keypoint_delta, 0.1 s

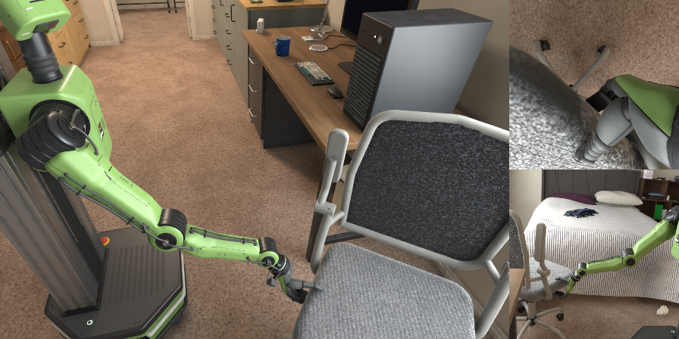R 190 914 514, 93 29 -22, -26 95 16, 92, tips 16 -3 124, 20 105 120, 4 104 121, -12 111 118. Camera 1377, 0 63 78, 100 -1 0

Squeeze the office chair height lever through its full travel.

R498507500496520503503485497t499534499i501490503m500495502r500499500
